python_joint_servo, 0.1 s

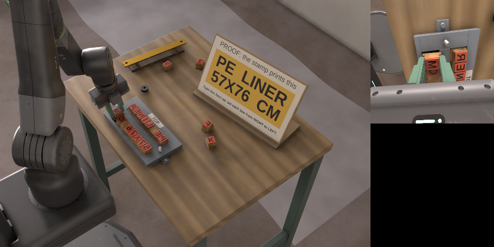R joints -42 28 128 -14 19 -34, 332 139 47, 12 0 -99, 99 0 12, 26. Torso joints 429. Base. Camera -72 -790 1114, 39 53 -75, 81 -59 0
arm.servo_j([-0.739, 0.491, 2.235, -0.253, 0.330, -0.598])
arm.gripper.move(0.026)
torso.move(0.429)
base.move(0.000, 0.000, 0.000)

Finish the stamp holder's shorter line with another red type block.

arm.servo_j([-0.737, 0.513, 2.246, -0.280, 0.299, -0.571])
arm.gripper.move(0.013)
